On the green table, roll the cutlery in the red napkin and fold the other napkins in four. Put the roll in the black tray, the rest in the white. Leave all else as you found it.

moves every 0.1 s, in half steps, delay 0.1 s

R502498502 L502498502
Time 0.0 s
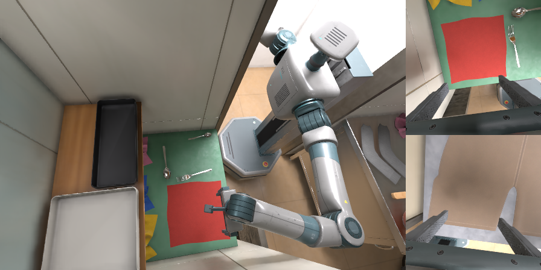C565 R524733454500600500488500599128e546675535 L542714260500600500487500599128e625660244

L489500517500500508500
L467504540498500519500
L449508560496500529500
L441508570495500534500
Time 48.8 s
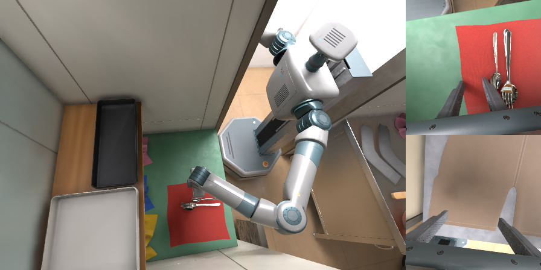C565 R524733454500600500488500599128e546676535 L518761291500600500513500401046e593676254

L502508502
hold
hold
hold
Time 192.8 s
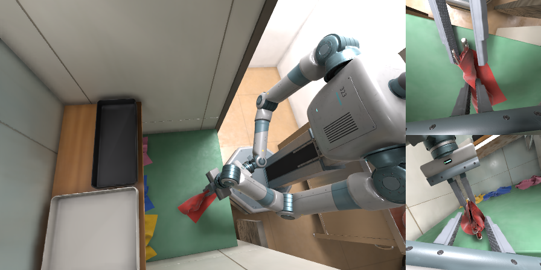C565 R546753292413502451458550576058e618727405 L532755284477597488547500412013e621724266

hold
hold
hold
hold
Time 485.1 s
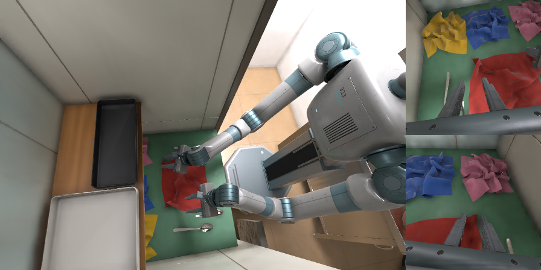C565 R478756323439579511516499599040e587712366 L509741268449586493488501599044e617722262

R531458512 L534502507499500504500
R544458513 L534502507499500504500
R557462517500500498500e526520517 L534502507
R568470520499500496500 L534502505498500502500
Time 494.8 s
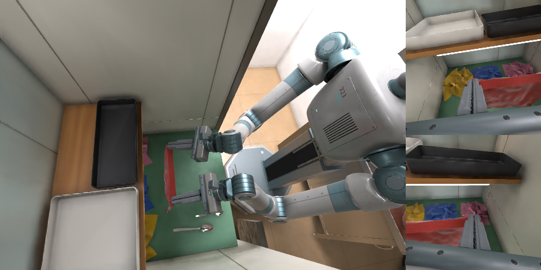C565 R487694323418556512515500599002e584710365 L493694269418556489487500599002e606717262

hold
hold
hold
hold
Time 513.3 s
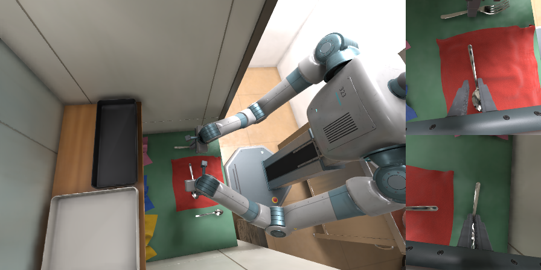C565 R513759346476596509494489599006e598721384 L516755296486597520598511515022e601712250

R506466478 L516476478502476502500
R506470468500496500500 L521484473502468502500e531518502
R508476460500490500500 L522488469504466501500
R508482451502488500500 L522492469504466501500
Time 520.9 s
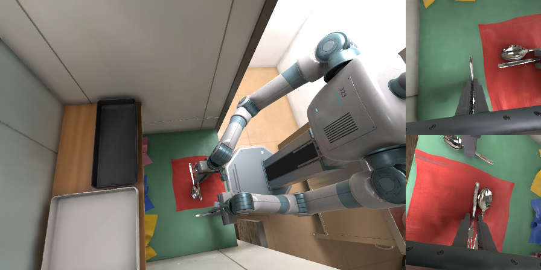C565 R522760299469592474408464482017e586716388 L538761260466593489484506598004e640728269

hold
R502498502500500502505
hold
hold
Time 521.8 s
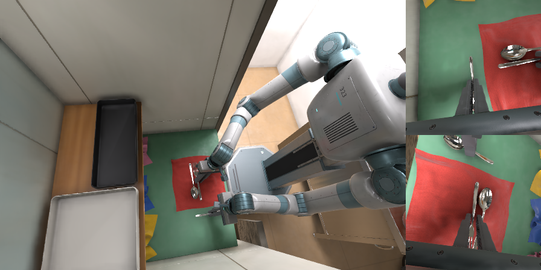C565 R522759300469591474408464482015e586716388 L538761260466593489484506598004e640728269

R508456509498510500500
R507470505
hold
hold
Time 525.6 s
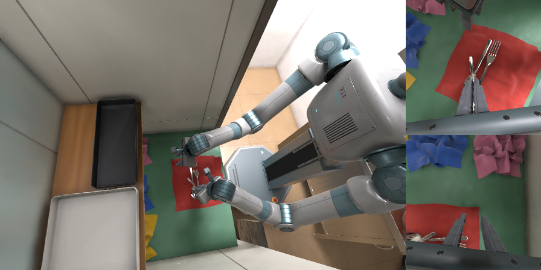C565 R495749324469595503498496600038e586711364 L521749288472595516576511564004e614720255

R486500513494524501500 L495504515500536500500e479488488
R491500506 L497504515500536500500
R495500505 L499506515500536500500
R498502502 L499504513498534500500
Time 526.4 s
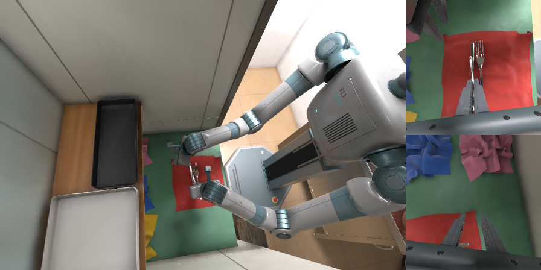C565 R492750326469595504512500599041e584710363 L519752293482595526596511525004e607715249

L500502508498524500500
hold
hold
R502498502
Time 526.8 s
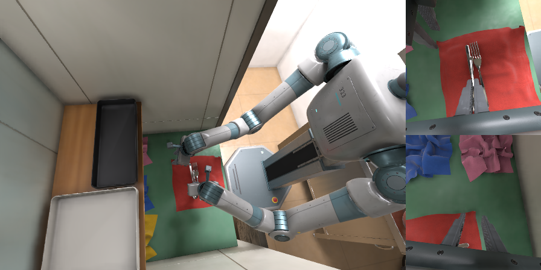C565 R492750326469595504512500599041e584710363 L518753294486595527599512512004e604713247

hold
L502500502
L501504504500502500500
L501510504502504498500
L501514506502504498500
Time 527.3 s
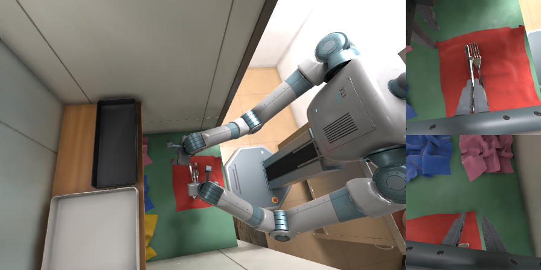C565 R492750326469595504512500599041e584710363 L518753294486595527599511512004e604713247

L501516504502504498500
L499516506502506500500
L499514504502506500500
L501508504
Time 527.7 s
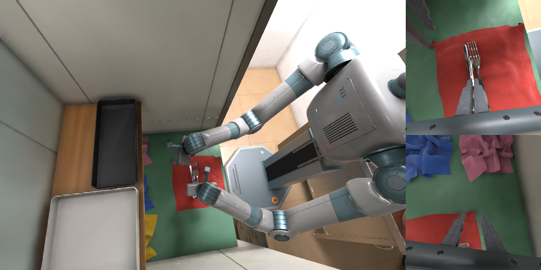C565 R492750326469595504512500599041e584710363 L518757295488595529599510508004e604713247

hold
hold
hold
L502498502500500500510
L502498502500500500503
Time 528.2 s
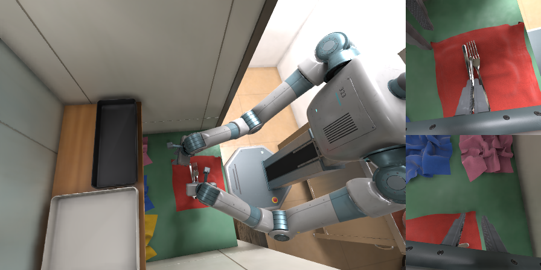C565 R492750326469595504512500599041e584710363 L518757295489595530599510507004e604713247

hold
hold
L500498500500500500505
hold
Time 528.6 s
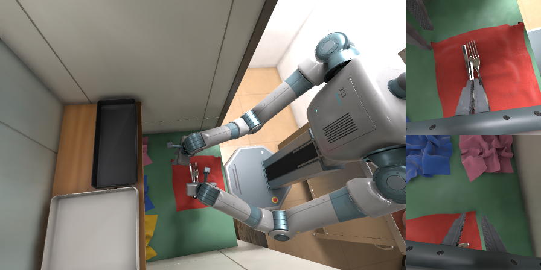C565 R492750326469595504512500599041e584710363 L518758295489595530599510507005e604713247

hold
hold
L502498502500500500505
L502494502
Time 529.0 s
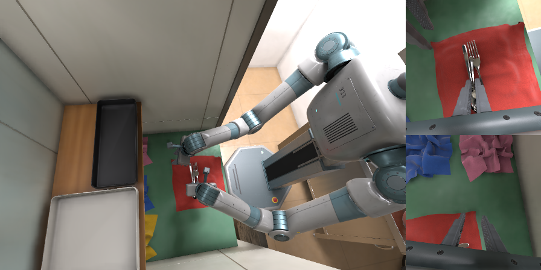C565 R492750326469595504512500599041e584710363 L518758295489595530599509507010e604713247

L503490504
L502480502498494500500
L502474502498486500505
L502468500498482500500
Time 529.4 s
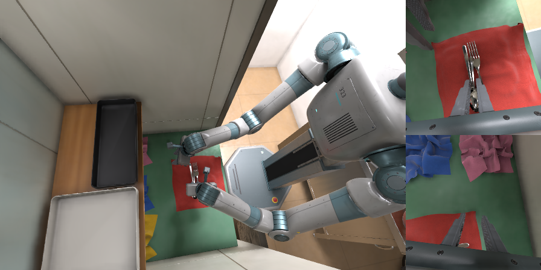C565 R492750326469595504512500599041e584710363 L518756295489595530599509508015e603713247

L500468498498480500500
L496472491498474498500
L493478487498466498504
L490484482500460498500e503506522
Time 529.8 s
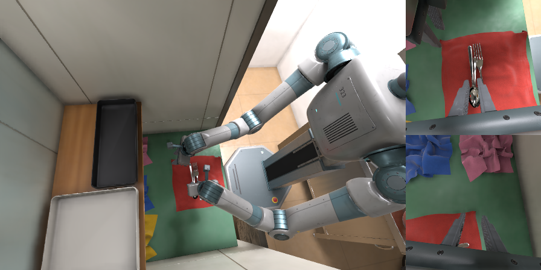C565 R492750326469595504512500599041e584710363 L518751294485595527597510521020e604713248

L490490480500460498500e503508524
L487492478500460498500
L487492476500460498504
L487490476500460498500
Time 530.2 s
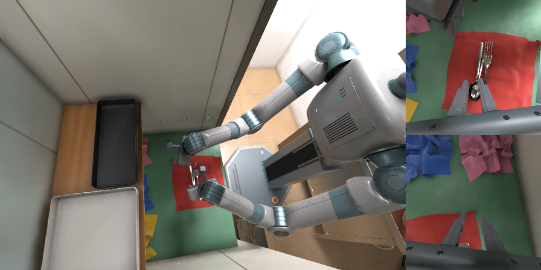C565 R492750326469595504512500599041e584710363 L516749290480595522589508544024e605715251

L487492476500460498500
L487492478500460498500
L489492476500458498504
L489492476500458498500
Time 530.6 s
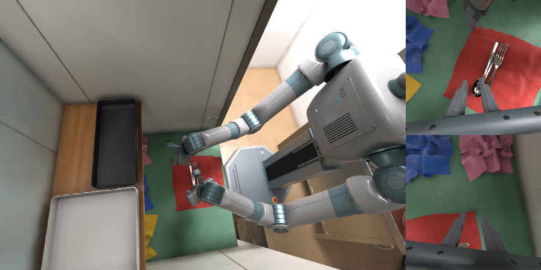C565 R492750326469595504512500599041e584710363 L513748286477596517575507566028e605716254

L487494478500460498500
L485496479500462500500
L485498479502466500500
L486502481502468502500
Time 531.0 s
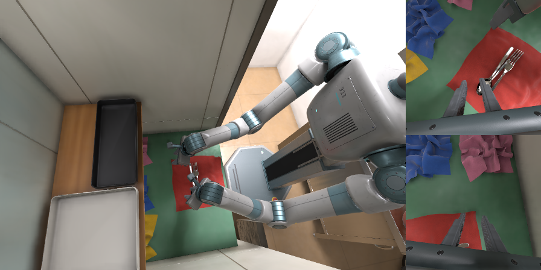C565 R492750326469595504512500599041e584710363 L510747281474596511556506583032e604716258

L484502481502468502503
L484504481502466502500
L484502481502466502500
L484502481502468502500
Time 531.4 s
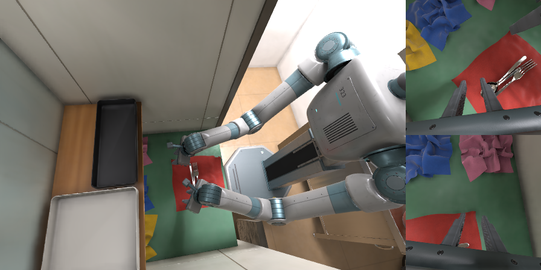C565 R492750326469595504512500599041e584710363 L507748278472596507538504593035e603716261

L484504481502468502503
L484504481502466502500
L484502481500466502500
L484502481500468502500
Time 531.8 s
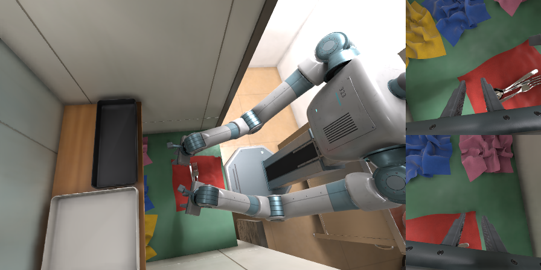C565 R492750326469595504512500599041e584710363 L504749274470595503518503598038e602716264

L484502481502468500500
L484502481502468502500
L486502482502468502503
L491502488500478502500
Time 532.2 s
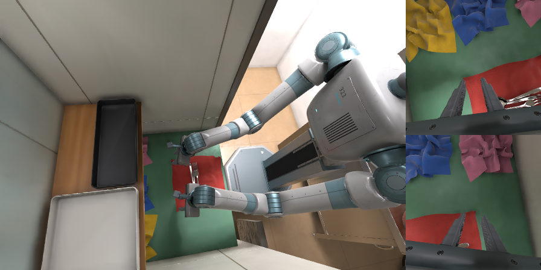C565 R492750326469595504512500599041e584710363 L500750270470595498497501600038e600715268

hold
hold
L502498502500500500500
hold
hold
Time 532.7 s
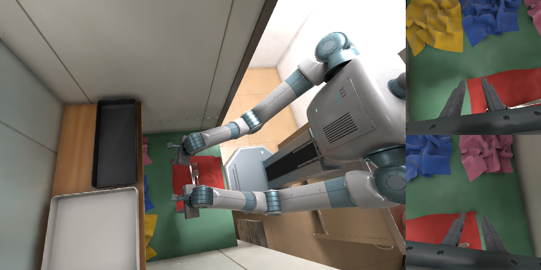C565 R492750326469595504512500599041e584710363 L499750269470595495487501599041e599715269

hold
R500524498499496496497 L500522498499500496497
R497546496500494492500 L499546496501500494500
R497550496501494494500 L499550496501500494500
R498536498 L500536498
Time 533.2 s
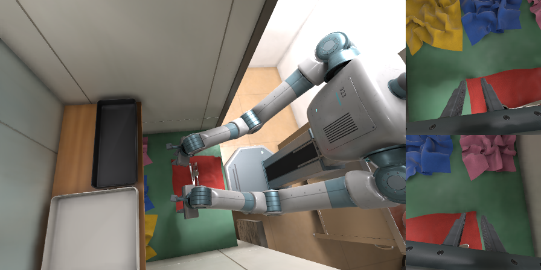C565 R491754326471596503510499600038e584709363 L499754268472596495487501599038e599715269

R500524500498498500500 L500522500
R502518500 L502518500
R502512500
R502504500500500500500
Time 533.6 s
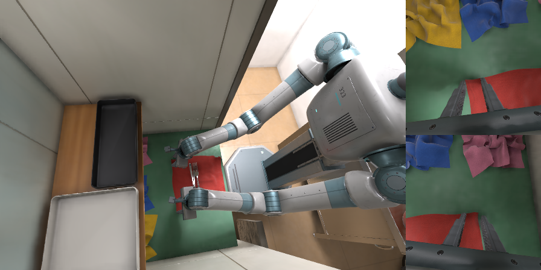C565 R491760325473596503508500600038e584709364 L498760268473596496487501599038e599715269

hold
hold
hold
R502498502 L502500502
R500504502 L502504502
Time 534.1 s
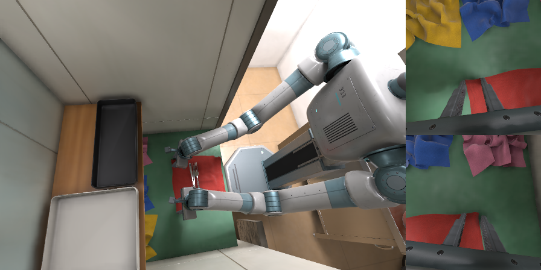C565 R491761325473596503508500600038e584709363 L498761268473596496487501599038e600715269

R500508502500500500492 L502508502500500500492
L500506502
hold
L500504502
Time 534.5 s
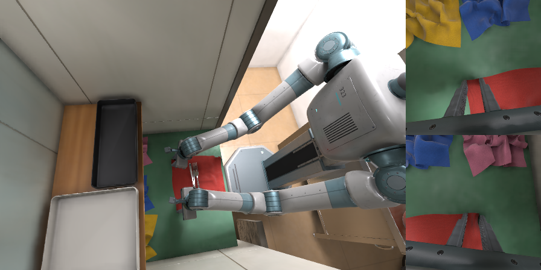C565 R491761325472596502508500600030e583709363 L499762268473596496487501599030e600715269

R502506502500500500492 L502504502500500500492
hold
R503504504500500500492 L502504500500500500492
hold
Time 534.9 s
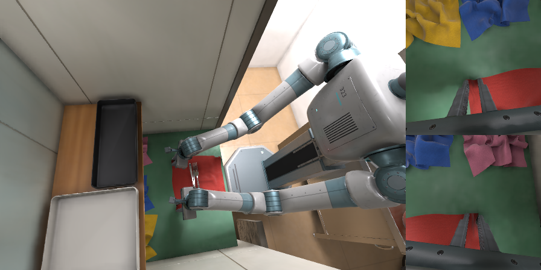C565 R491761325472596502508500600022e584709363 L498762268473596496487501599022e600715269

R503506505502500500494 L502504500500500498493
hold
L502504500500500500495
hold
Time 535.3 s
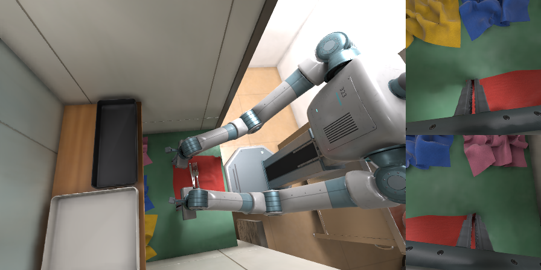C565 R491761325472596502508500600008e584709363 L498762268473596496487500599007e599715269

R503504504502500498495
hold
hold
R503504504500500500500
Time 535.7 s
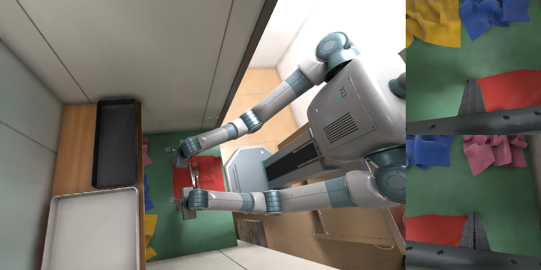C565 R491761325473596502508500600002e583709363 L498762268473596496487500599000e600715269

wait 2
L504502499
hold
L502504500
L502504502
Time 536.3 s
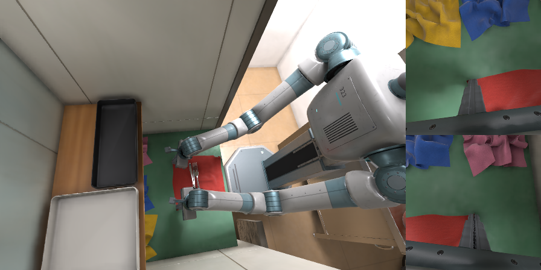C565 R491761325472596502508500600002e584709363 L498762268473596496487500599000e600715269

hold
hold
hold
R502506502
hold
hold
R503504504
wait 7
R502506502
hold
hold
R503504504
hold
hold
hold
hold
hold
hold
R502506502
hold
hold
R503504504
hold
hold
hold
hold
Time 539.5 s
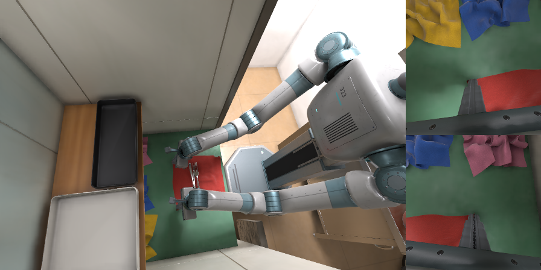C565 R491761325472596502508500600002e584709363 L498762268473596496487500599000e600715269

hold
hold
R502506502
hold
hold
R503504504
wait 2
L504488501
L505474503500500498512
L503472505500500500500
L502482510500500500513
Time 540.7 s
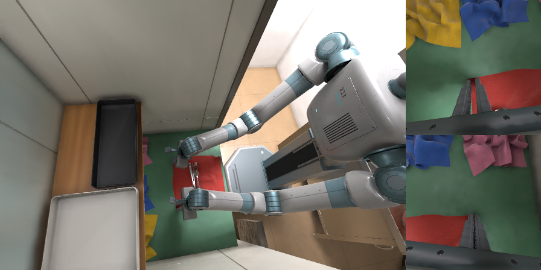C565 R491761325472596502508500600002e584709363 L499759268473596496487501599012e600715269

L502494510
L502496510500500500512
L502496508
L502496508
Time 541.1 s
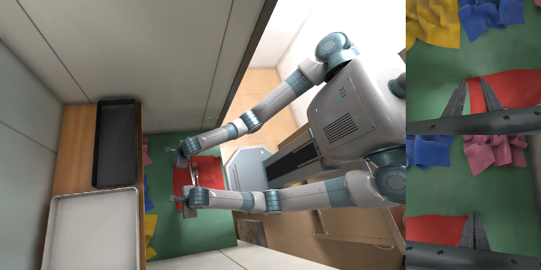C565 R491761325472596502508500600002e584709363 L499758269473596496487500599036e599715270

L501504506
L501510504
L502514502
L502512502
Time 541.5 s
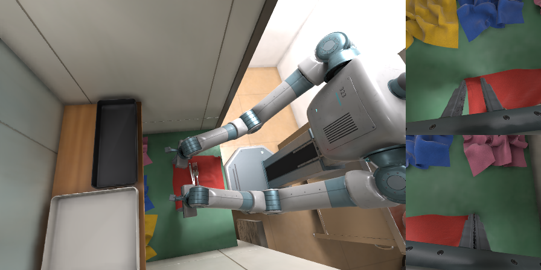C565 R491761325472596502508500600002e584709363 L499759270473596496487500599036e599715270

L502508502
hold
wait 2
L501494506
L501488512
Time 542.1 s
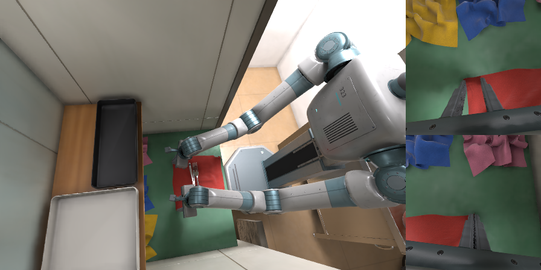C565 R491761325472596502508500600002e584709363 L499761270473596496487500599036e600715270

L499488516
L499494516
L500504510
L501508504
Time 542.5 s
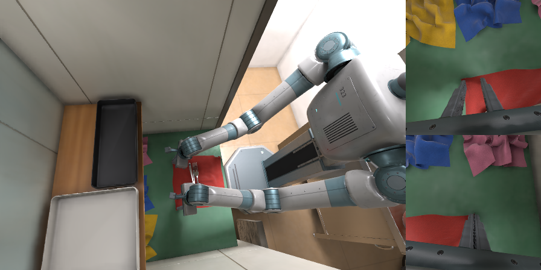C565 R491761325472596502508500600002e584709363 L499759272473596496487500599036e599715271

L500506502
hold
hold
hold
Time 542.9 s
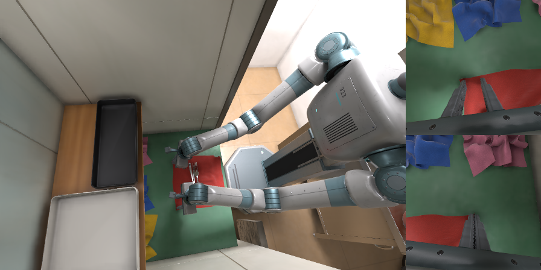C565 R491761325472596502508500600002e584709363 L499761273473596496487500599036e599715272

L502502502
L502506500
L502508502500500500492
hold
L501502504500500500490
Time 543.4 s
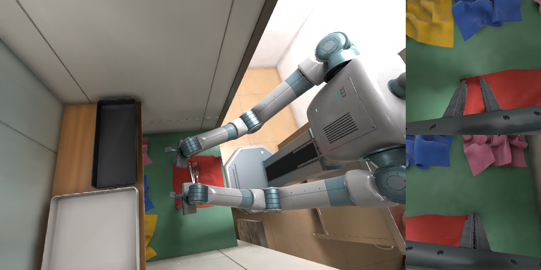C565 R491761325472596502508500600002e584709363 L499762273473596496487500599028e600715272

hold
L501504506500500500491
hold
L503504505500500500495
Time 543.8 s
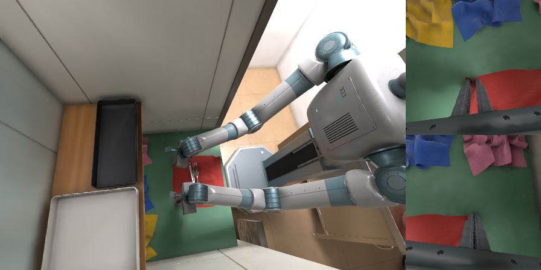C565 R491761325472596502508500600002e584709363 L498762273473596496487501599013e600715272

hold
L503504505500500500495
L501504506
hold
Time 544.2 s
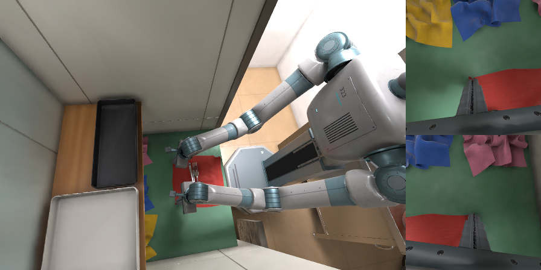C565 R491761325472596502508500600002e584709363 L498762274473596496487501599002e600715272

hold
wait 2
R509484502502502508500 L511484502499500506500
R519466504503502514500e525520519 L519466502499500515500
R529448502502502520500e529528533 L525452501498500521500
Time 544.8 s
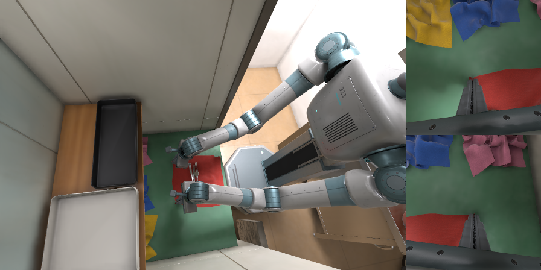C565 R491761325470595503509500600002e584710364 L499761274471596496487501599002e600716273

R535444503501500522500e534528536 L531448500499500523500
R542452503501500526500 L533452501498500527500
R546458503503502532500 L537458500496500531500
R552466503503504534500 L541468502495500534500
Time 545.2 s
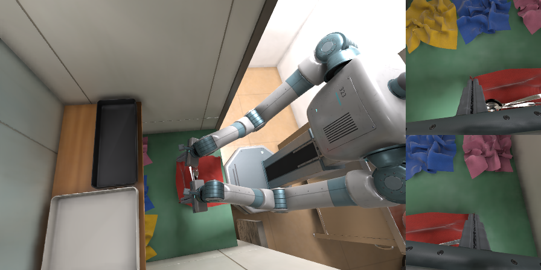C565 R498751326456590504509500600002e592716369 L504752274457590495487500599002e611721272

R556472504504504536500 L547474502495500536500
R559484506504502536500 L550484504495500536500
R559494506505502534500 L552492503495500536500
R557504506505504534500e589528526 L550502504495500534500
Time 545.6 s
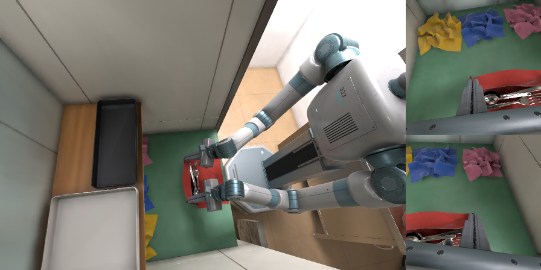C565 R508747326437578507511500599002e607723374 L512748274438578492487500599002e630727272

R552510505505504532500e589522524 L546508505494500532500
R548518504503502526500 L542512505497502525500
R542520503502500520500 L538516504498500521500
R536524505501500514500 L533520503497500515500
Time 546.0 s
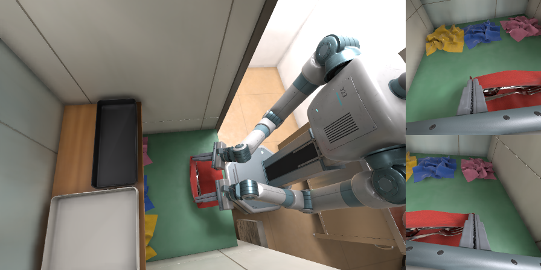C565 R517749327425565510512500599002e623727379 L521749275425565491488500599002e650729272

R532526506501500512500 L531522504497500513500
R531528504501500512500 L529522504499500513500
R529526504501500512500 L527520502499500513500
R521516502502500510500 L521514502
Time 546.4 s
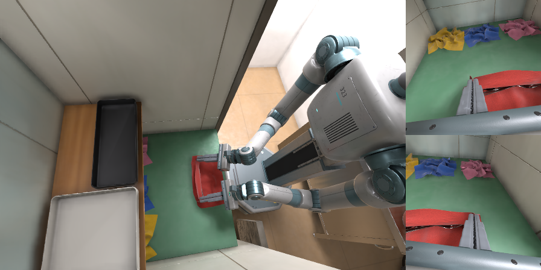C565 R523754327420559510513500599002e631729383 L526754275420559490488500599002e662729272

R511506502 L511504502499500504500
R502500502
hold
hold
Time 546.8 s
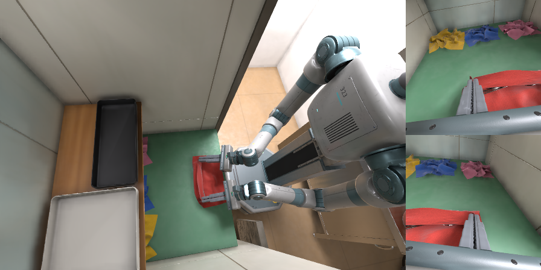C565 R524756327418556511512500599002e634729385 L528755276418556490488500599002e667728273

hold
hold
R502498502500500500506 L502498502500500500510
L502500500500500500506
hold
